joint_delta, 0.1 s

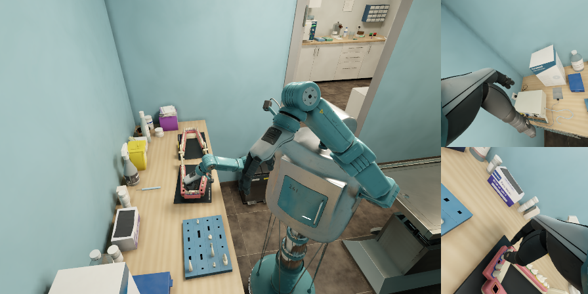R joints -13 27 36 123 14 -88 15, 304 -541 134, -8 -13 -99, 80 -60 1, 11, tips 15 28 125, 15 65 126, 6 43 74. L joints 139 -15 -66 19 71 -102 33, 485 -5 693, 8 0 -100, -100 0 -8, 96, tips 15 12 123, 21 -106 124, 4 -106 125. Torso joints 488. Base. Camera 873 234 1108, -59 -56 -58, -69 73 -1

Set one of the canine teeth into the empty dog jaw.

R557482374537399429560499t500500500i500501500m499501501 B500500500
